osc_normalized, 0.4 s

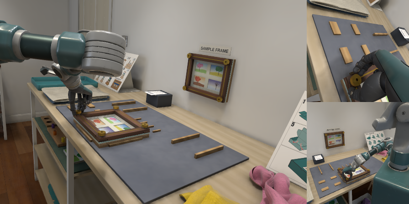R 435 -156 864, 0 0 -100, 97 25 0, 33, tips 15 23 125, 23 71 126, 6 71 125, -10 41 66, -22 39 60. Base. Camera -231 -837 1188, 86 43 -27, 47 -88 10

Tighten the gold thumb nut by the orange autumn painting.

[0.001, 0.006, 0.000, 0.000, 0.000, 0.000, 0.40, -0.001, 0.021, 0.002, 0.000, -0.025, 0.000, 0.000, -0.012, 0.006, 0.000, 0.000, 0.000, 0.000, 0.000, 0.000, 0.000, 0.000, 0.000]
